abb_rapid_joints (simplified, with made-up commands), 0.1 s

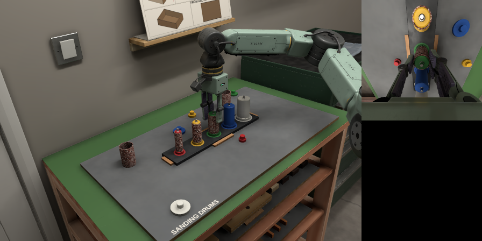R joints 44 106 -77 104 -71 98 -26, 685 89 93, 0 0 -100, 100 0 0, 35. Torso joints 611. Base. Camera 44 733 579, 69 -54 -48, -65 -76 -7
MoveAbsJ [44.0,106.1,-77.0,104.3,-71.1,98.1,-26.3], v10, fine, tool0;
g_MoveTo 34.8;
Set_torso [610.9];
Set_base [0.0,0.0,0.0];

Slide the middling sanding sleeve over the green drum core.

MoveAbsJ [44.0,105.5,-77.7,104.8,-71.7,97.5,-26.2], v50, fine, tool0;
g_MoveTo 32.8;
Set_base [0.1,0.0,0.0];
